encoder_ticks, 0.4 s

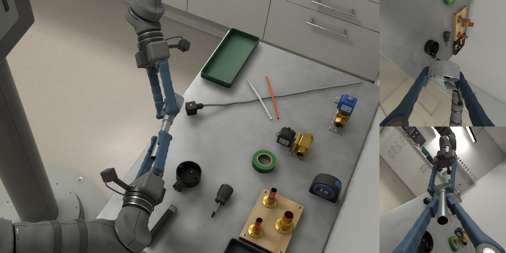R joints 73 45 -97 78 -17 74 168, 556 -83 158, -9 100 0, 53 4 85, 18. L joints 101 44 -116 124 -151 30 -26, 537 9 157, 49 -67 -56, 46 -34 82, 60. Camera 814 -728 1118, -17 58 -79, 94 33 4
2877,2564,948,2930,1851,2891,3957,18,3199,2550,733,3453,326,2393,1750,60

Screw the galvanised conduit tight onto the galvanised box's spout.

2880,2564,943,2931,1853,2890,3969,32,3197,2552,736,3455,321,2393,1752,50
